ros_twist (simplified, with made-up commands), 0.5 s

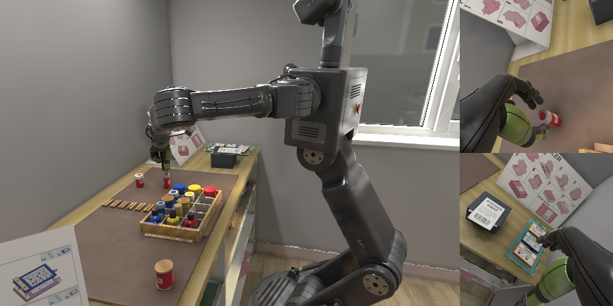R 402 -302 1050, -1 -1 -100, 92 40 -1, 96, tips 15 -12 123, 21 106 124, 4 106 125, -13 107 122, -28 104 102. L 524 276 890, 0 0 -100, -81 59 0, 32, tips 14 -23 124, 24 -71 125, 7 -70 125, -10 -40 66, -21 -39 59. Base. Camera -265 911 1301, 57 -76 -33, -80 -60 0

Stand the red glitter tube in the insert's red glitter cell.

right_twist: {linear: {x: 0.000, y: 0.000, z: 0.000}, angular: {x: 0.00, y: 0.00, z: 0.00}}
right_gripper: {position: 0.096}
right_thumb: {thumb_x: 0.000, thumb_y: 0.000, thumb_z: 0.000}
right_index: {index_x: 0.000, index_y: 0.000, index_z: 0.000}
right_middle: {middle_x: 0.000, middle_y: 0.000, middle_z: 0.000}
right_ring: {ring_x: 0.000, ring_y: 0.000, ring_z: 0.000}
right_little: {little_x: 0.000, little_y: 0.000, little_z: 0.000}
left_twist: {linear: {x: 0.002, y: 0.002, z: -0.042}, angular: {x: 0.00, y: 0.00, z: 0.00}}
left_gripper: {position: 0.019}
left_thumb: {thumb_x: 0.000, thumb_y: -0.015, thumb_z: 0.000}
left_index: {index_x: 0.000, index_y: 0.015, index_z: 0.000}
left_middle: {middle_x: 0.000, middle_y: 0.015, middle_z: 0.000}
left_ring: {ring_x: 0.000, ring_y: 0.000, ring_z: 0.000}
left_little: {little_x: 0.000, little_y: 0.000, little_z: 0.000}
cmd_vel: {linear: {x: 0.000, y: 0.000}, angular: {z: 0.000}}
